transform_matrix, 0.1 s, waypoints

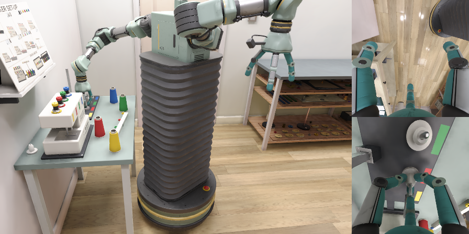R 390 -435 45, 2 3 -100, -58 82 1, 17, tips 0 -17 146, 15 8 146, -13 8 147. L 163 586 443, 0 0 -100, 0 -100 0, 142, tips 0 82 147, 71 -41 147, -71 -41 147. Base. Camera 930 957 698, -61 -65 -46, -74 67 3
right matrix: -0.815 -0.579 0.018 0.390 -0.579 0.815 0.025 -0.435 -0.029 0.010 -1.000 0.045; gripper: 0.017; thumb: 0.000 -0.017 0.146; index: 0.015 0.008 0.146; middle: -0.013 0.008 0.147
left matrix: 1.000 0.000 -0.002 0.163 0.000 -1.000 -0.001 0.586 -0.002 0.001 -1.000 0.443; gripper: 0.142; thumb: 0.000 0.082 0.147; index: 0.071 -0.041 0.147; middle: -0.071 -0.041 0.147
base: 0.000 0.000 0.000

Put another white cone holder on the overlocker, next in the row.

right matrix: -0.815 -0.578 0.018 0.390 -0.578 0.816 0.025 -0.435 -0.029 0.010 -1.000 0.046; gripper: 0.002; thumb: 0.000 -0.015 0.145; index: 0.012 0.007 0.145; middle: -0.010 0.006 0.146
left matrix: 1.000 0.000 -0.001 0.163 0.000 -1.000 -0.001 0.586 -0.001 0.001 -1.000 0.443
base: 0.001 0.000 0.000
